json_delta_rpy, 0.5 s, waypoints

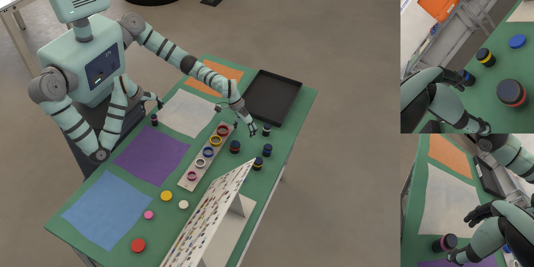R 264 61 103, 0 0 -100, 64 76 0, 54, tips 13 6 105, 18 73 106, 4 73 105. L 673 161 87, 0 0 -100, -99 10 0, 68, tips 13 1 105, 18 -80 105, 4 -79 105. Base. Camera 961 -699 1103, -33 56 -76, 86 50 0

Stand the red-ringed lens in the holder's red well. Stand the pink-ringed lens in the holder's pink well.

{"right": {"position": {"x": 3.2, "y": -1.0, "z": -12.4}, "grip": 0.64, "thumb": {"thumb_x": 0.0, "thumb_y": 2.5, "thumb_z": 0.0}, "index": {"index_x": 0.0, "index_y": -1.3, "index_z": 0.0}, "middle": {"middle_x": 0.0, "middle_y": -1.0, "middle_z": 0.0}}, "left": {"position": {"x": -5.4, "y": -24.1, "z": -4.8}, "thumb": {"thumb_x": 0.2, "thumb_y": 0.4, "thumb_z": 0.0}, "index": {"index_x": -0.1, "index_y": -0.1, "index_z": 0.0}, "middle": {"middle_x": 0.0, "middle_y": -0.2, "middle_z": 0.0}}}
